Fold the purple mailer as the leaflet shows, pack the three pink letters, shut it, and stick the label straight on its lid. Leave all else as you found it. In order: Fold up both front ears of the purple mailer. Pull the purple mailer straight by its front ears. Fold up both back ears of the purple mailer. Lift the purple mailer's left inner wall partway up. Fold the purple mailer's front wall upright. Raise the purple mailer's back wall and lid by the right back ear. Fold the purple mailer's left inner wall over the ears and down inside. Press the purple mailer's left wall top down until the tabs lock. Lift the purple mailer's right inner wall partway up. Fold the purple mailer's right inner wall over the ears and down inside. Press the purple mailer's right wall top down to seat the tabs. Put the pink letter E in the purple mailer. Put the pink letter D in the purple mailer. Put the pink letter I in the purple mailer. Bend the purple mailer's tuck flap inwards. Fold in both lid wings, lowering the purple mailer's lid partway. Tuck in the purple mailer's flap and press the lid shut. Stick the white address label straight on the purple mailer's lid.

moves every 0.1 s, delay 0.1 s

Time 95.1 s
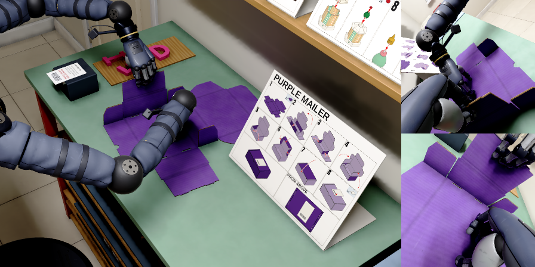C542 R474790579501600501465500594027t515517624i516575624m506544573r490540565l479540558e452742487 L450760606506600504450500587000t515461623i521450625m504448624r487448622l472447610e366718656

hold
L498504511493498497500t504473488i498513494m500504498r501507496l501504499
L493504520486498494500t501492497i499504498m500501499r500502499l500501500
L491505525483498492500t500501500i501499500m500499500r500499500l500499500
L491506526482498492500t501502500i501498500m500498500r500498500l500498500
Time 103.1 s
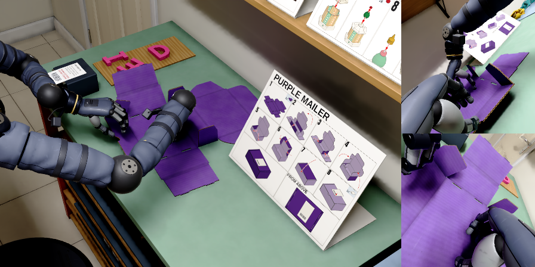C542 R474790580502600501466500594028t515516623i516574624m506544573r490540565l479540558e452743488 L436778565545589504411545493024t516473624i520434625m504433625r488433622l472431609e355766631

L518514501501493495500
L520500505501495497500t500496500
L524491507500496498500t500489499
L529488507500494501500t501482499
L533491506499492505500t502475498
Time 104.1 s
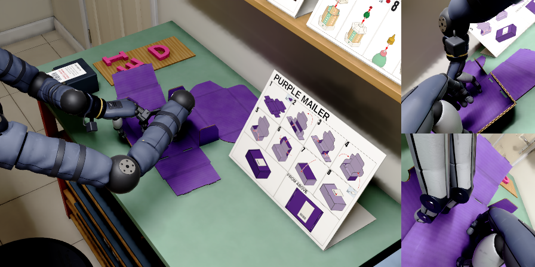C542 R474790580503600501466500594028t512516623i514574624m506544573r490540565l479540558e451743488 L451775564529595512411531467044t499493623i520434625m504433625r488433622l472431609e373768612

L518520508494496511500t526456491
L517521506496498506500t527461490
Lt525477493
L509509504500500498500t512491496
Lt508492497
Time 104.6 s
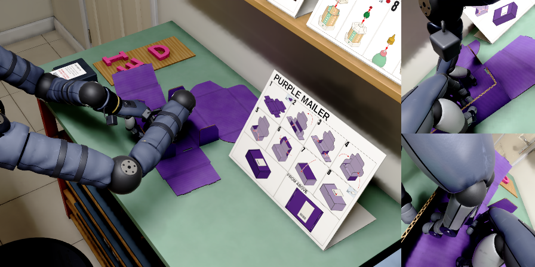C542 R474790580502600501466500594028t513516623i515574624m506544573r490540565l479540558e452743487 L454778565511599506409513460009t521458620i520434625m504433625r488433622l472431609e378767608

Lt505495498
Lt498503502i501504500m500505500r500504500l500504500
L508506502499500502500t493510504r500505500l500505500
L506507502498499504500t492510503i500505500m500506500r500505500l500505500
L503506503498499505500t494507502i500505500m500506500r500505500l500505500
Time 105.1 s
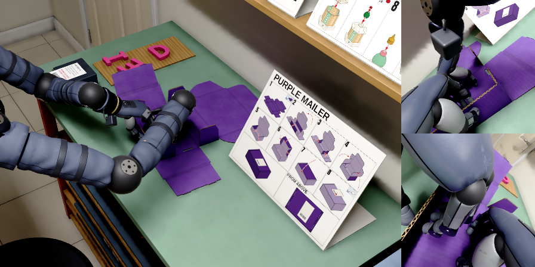C542 R474790580502600501466500594028t513516623i515574624m506544573r490540565l479540558e452743488 L455779565512599506409513460011t522463623i521437625m504437626r488436622l472434609e378767608

L502505503498499505500t496502500i500505500m500506500r500505500l500505500
L503505503498499505500i500505500m500506500r500505500l500505500
L503505503498499504500i500505500m500506500r500505500l500505500
L503505502498499504500i500505500m500505500r500505500l500505500
L502505502498499505500i500504500m500501500r500506500l500506500
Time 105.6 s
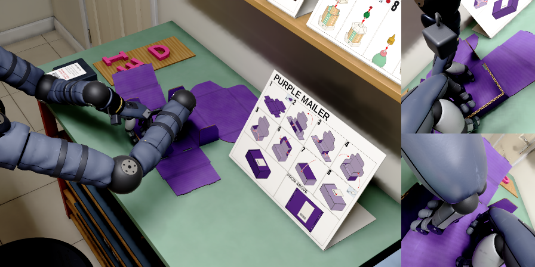C542 R474790580502600501466500594028t513516623i515574624m506544573r490540565l479540558e452743488 L453780565504600502410505457014t516474625i521445626m504446626r488444622l472442609e378767606

Lt500486497i499504498m500502498r500506500l500506500
L505503503498500502500t502473491i499510494m501505496
L507507504496500506500t504461482i499516491m501509495
L509511504495500510500t504464481i499516491m501508495
L510515505494500513500i499517492m500509496r501507496l500501500e510491502
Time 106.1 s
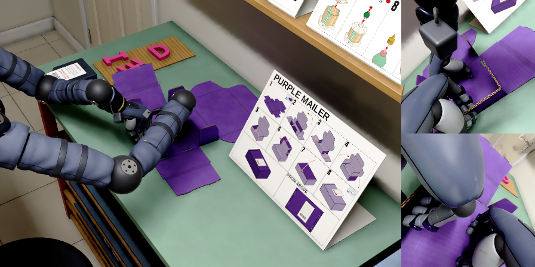C542 R474790580502600501466500594028t513516623i515574624m506544573r490540565l479540558e452743488 L453781565497600498410497456000t516464623i520451623m505451623r488451622l472450609e379767605

L510518505494500513500e510488507
L508518505496500509500t505464481r501505497e505494505
L505518503e499501502
hold
hold
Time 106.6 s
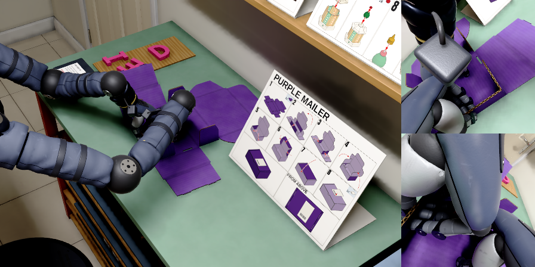C542 R474790580502600501466500594028t513516623i515574624m506544573r490540565l479540558e451743488 L455782565484598491412481457000t515466623i521454623m503453623r488454620l472451609e384762606

R501513496
R501495496
R504478498
R509463500501501501500m500500501r500500501l500500501
R512461499500504503500t500498500i500502500
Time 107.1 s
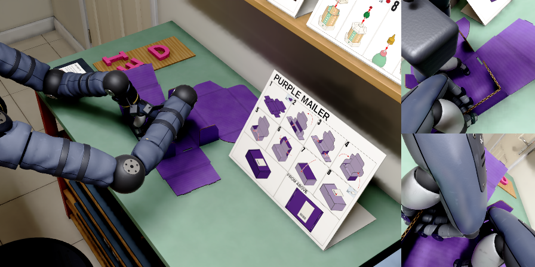C542 R475784579501600500466500594037t515511624i515583625m506544573r490540565l479540558e453741486 L456782566483598491412480457000t515466623i521455622m503454622r488454620l472451609e384762606

R514466498500507506500i500501500m500500501r500500501
R516476498500511508500l500499501e506486499
R515487498500513509500
R512494498500511508500
R509498498500509507500
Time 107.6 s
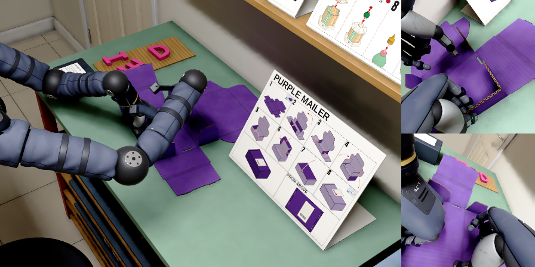C542 R481769577489599501483497598040t515509624i515584625m506544574r490540566l478539560e456734486 L456782566483598491412481457000t515466623i521455622m503454622r488454620l472451609e384762606

R509499499500508506500
R509500499499508505500
R508500499499508505500
R509500499500508506500
R509501499500509507500
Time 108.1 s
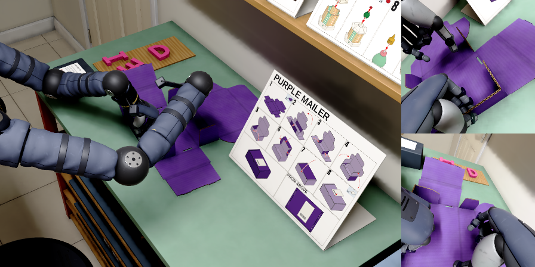C542 R483767576478598503499497600040t515509624i515584625m506544574r490540566l478539560e456733485 L456782566483598491412481457000t515466623i521455622m503454622r488454620l472451609e384762606

R509501498500510507500
R509501498500510507500
R509501498500510507500
R510502498500511507500
R510502498500512508500
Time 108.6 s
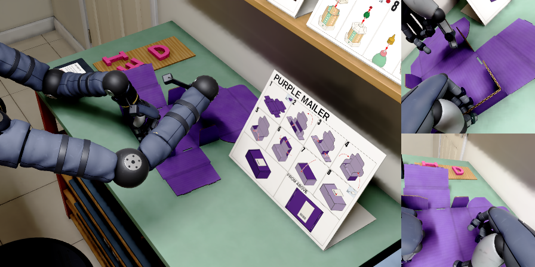C542 R487766575467594509518497598040t515509624i515584625m506544574r490540566l478539560e456733484 L456782566483598491412481457000t515466623i521455622m503454622r488454620l472451609e384762606

R510502498500512508500
R510502498499512508500
R510502498499512508500
R510501498500511508500
R510502497500512508500
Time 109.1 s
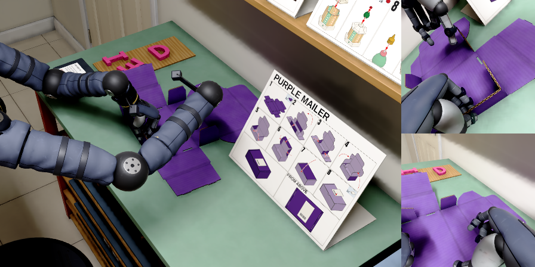C542 R490765574456588517540502591040t515509624i515584625m506544574r490540566l478539560e456734482 L456782566483598491412481457000t515466623i521455622m503454622r488454620l472451609e384762606

R510502498500512508500
R510502498500512508500e501498495
R510502497500512508500
R510502497500512508500
R509502498500512509500
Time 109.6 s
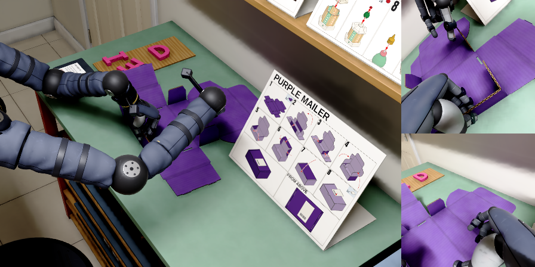C542 R494765573449581528559510580040t515509624i515584625m506544574r490540566l478539560e456734479 L456782566483598491412481457000t515466623i521455622m503454622r488454620l472451609e384762606

R509502498500512509500
R510502497500511508500
R510502497499511508500
R509502497499512508500
R509502498500512508500
